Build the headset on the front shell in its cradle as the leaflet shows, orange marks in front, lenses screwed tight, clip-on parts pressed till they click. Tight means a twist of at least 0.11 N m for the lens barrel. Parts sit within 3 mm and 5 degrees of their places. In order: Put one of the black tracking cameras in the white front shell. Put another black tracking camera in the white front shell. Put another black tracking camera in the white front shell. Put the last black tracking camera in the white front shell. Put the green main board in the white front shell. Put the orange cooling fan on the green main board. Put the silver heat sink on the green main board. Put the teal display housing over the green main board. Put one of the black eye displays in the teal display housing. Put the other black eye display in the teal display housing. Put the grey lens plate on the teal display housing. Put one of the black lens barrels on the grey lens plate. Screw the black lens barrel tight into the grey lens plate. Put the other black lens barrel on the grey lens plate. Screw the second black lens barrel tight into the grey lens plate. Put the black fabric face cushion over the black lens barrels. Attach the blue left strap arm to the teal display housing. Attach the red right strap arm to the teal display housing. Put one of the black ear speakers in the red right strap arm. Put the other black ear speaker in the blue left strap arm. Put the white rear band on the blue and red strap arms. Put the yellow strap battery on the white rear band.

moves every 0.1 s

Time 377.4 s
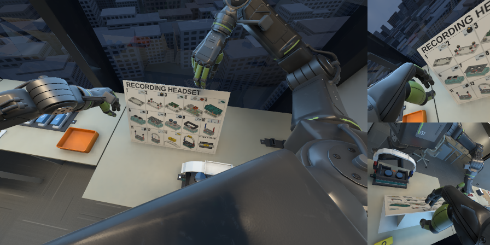C558 R521577346500600500434500425041t515519625i524575626m507575625r490540566l479539560e589558326 L434601328499600500500500400011t515466625i524440626m506440626r490460566l479461560e376544254 E480558

R543516537500496500500e510486496
R535531530501489499500e501494500
R525545522501481499500e492498505
R514556512501477499500e487506507
R505560504501476499500e484514507
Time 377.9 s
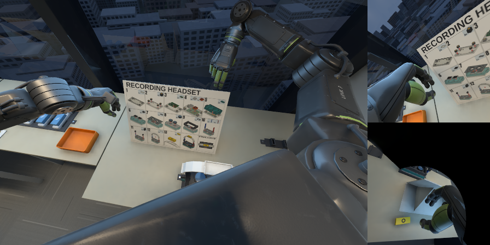C558 R540597363500600500454500411041t515519625i524575626m507575625r490540566l479539560e589556326 L434601328499600500500500400011t515466625i524440626m506440626r490460566l479461560e375544254 E480558

R501562499501476499500
R499560498501477500500
R499555498500478500500
R500549498500481500500
R500537498501487500500
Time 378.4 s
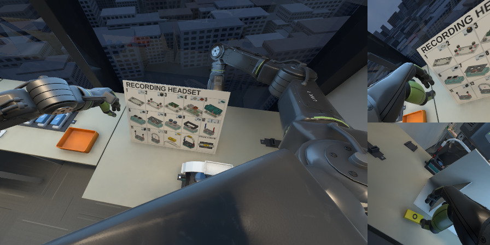C558 R540626363500600500491500400041t515519625i524575626m507575625r490540566l479539560e579567329 L434601328499600500500500400011t515466625i524440626m506440626r490460566l479461560e375544254 E480558

R500524499501493500500
R500512499501497500500
R500505498
hold
R500499499500500500500
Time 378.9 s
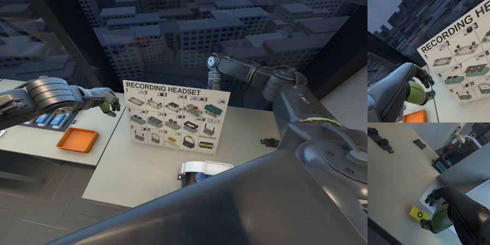C558 R541636363500600501501501400041t515519625i524575626m507575625r490540566l479539560e577571329 L434601328499600500500500400011t515466625i524440626m506440626r490460566l479461560e375544254 E480558

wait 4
R499498499
hold
hold
R500498499
hold
hold
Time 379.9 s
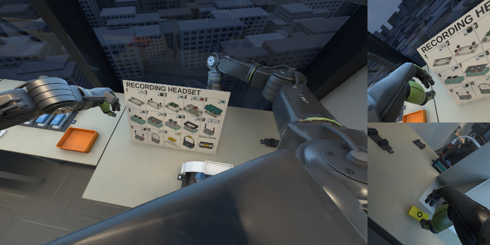C558 R540636363500600501501501400041t515519625i524575626m507575625r490540566l479539560e577570329 L434601328499600500500500400011t515466625i524440626m506440626r490460566l479461560e376544254 E480558

R499506499e495500502
R499515500500499501500
R498523500
R499526499
R500519499500500500500
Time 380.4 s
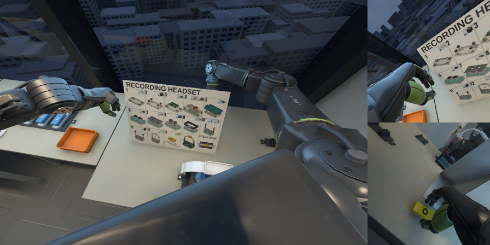C558 R540646363500600500502500400041t515519625i524575626m507575625r490540566l479539560e573574329 L434601328499600500500500400011t515466625i524440626m506440626r490460566l479461560e376543254 E480558

R501510499t500507500i500493500m500495500
R500504499
R500501498t500507500i500493500m500495500
Rt500505500i500493500m500495500
R500499499t500505500i500493500m500495500
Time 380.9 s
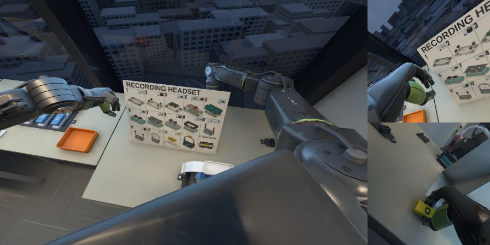C558 R540649363500600500502500400027t514526625i524567626m507568625r490540566l479539560e572575329 L434601328499600500500500400011t515466625i524440626m506440626r490460566l479461560e376543254 E480558

Rt501500500i500498499m500495500
Rt501505499i499496499m500499500
Rt501510497i499494498m500498498r500500498l500500498
Rt501513497i499493498m500497498r500500497
Rl500500497
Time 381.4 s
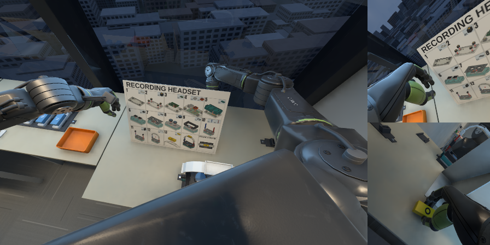C558 R540649363500600500502500400025t514526625i524566626m507567625r490540564l479540558e571575329 L434601328499600500500500400011t515466625i524440626m506440626r490460566l479461560e376543254 E480558

Rt501511498r500500497
R500497498500501500500m499496499r500500497l501500498
R500489499500504500500l501501498
R500480499500510500500r500500497l501501498
R501473499500521500500
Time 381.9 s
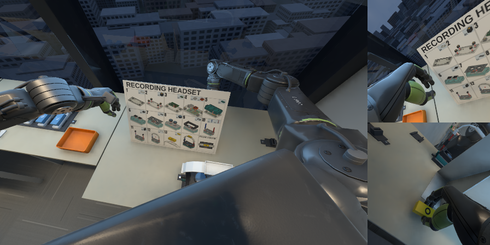C558 R540643363500600500490500400025t514526625i524565626m506567625r491540560l479540554e574574329 L434601328499600500500500400011t515466625i524440626m506440626r490460566l479461560e376543254 E480558

R502470499500531500500r499500497l500500498e526488495
R503469500500535500500
R504469502500535500500r500501498l500500498
R508470504500535500500
R511472505500536501500
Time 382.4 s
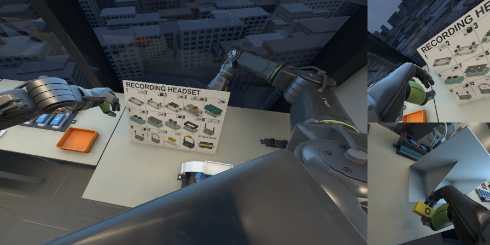C558 R542629365500600500437500423025t514526625i524565626m506567625r490541557l479540552e591568323 L434601328499600500500500400011t515466625i524440626m506440626r490460566l479461560e375544254 E480558

R516477508500536501500r499501499l500501499
R521482510500536500500e528486483
R523488512500535500500e526487481
R524493512500535500500r500502499
R524497511500532500500
